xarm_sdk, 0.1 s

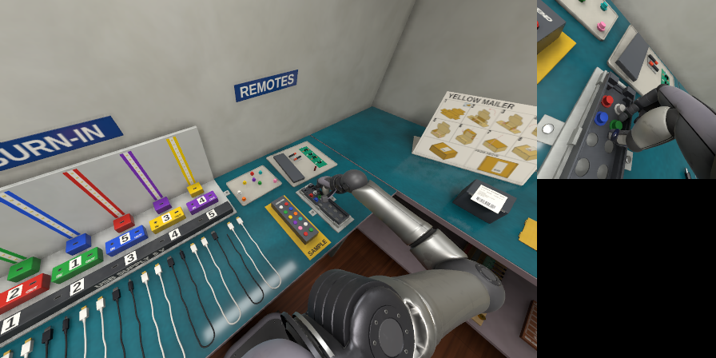R 349 -475 29, 0 0 -100, 95 -30 0, 8, tips 13 23 105, 13 51 105, 5 37 58, -8 35 51. Base. Head -36 47. Camera 114 -49 591, 55 -40 -73, -59 -81 0
arm.set_servo_cartesian([348.6, -474.7, 29.1, 180.0, -0.1, 72.5])
arm.set_gripper_position(86)
arm.move_thumb(12.5, 23.4, 104.7)
arm.move_index(12.9, 51.4, 105.4)
arm.move_middle(5.4, 36.9, 57.9)
arm.move_ring(-8.3, 34.9, 51.3)
base.move(0.0, 0.0, 0.0)
head.move(-36.1, 46.8)

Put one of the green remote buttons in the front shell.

arm.set_servo_cartesian([348.8, -474.8, 28.7, 180.0, -0.1, 72.5])
arm.set_gripper_position(100)
arm.move_thumb(12.6, 22.8, 104.8)
arm.move_index(13.0, 54.0, 105.5)
arm.move_middle(5.4, 36.8, 57.7)
arm.move_ring(-8.3, 34.9, 51.2)
